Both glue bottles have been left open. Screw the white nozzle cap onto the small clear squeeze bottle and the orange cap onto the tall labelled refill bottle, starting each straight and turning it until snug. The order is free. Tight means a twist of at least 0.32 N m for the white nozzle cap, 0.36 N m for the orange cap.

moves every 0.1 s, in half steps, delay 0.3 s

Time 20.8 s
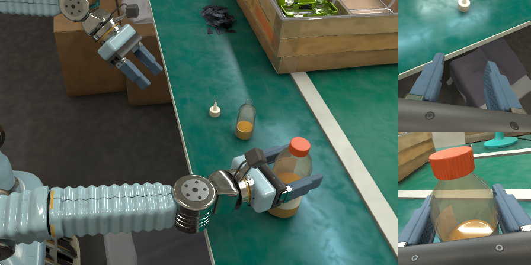C544 R553646381588508547548500412071e422642341 L478657455570564469460500408052e358633482

hold
hold
hold
hold
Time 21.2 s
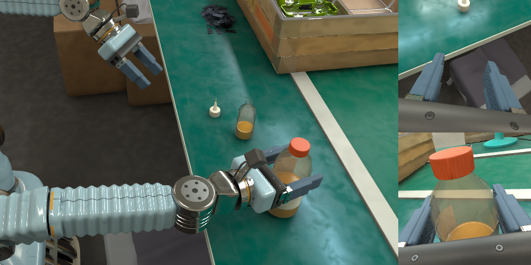C544 R553646381588508547547500412071e422642341 L478657455570564469460500408052e358633482

hold
hold
R484494494 L504496498500500500495
R462490481 L513498495
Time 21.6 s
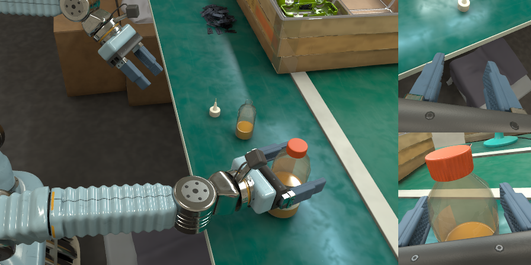C544 R553647381588509547547500412094e422642341 L478657455570564469460500408052e358633482

R433482465 L526498489500498500500
R408478452 L537498485500496500500
R396482464500496500500 L547496482
R394490495498490501500 L553498482500496500500
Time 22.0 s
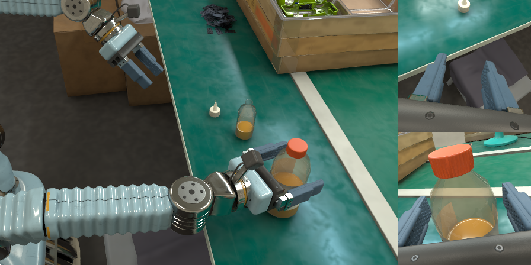C544 R547645377588509547547500412094e416640338 L480657454570565469460500408047e361633482

R406502540498484501472 L559498480500494500500
R428514582500478500500 L561496479
R454524613500476500500 L561496479499494498500
R471530627500474500500 L559498482499494498500
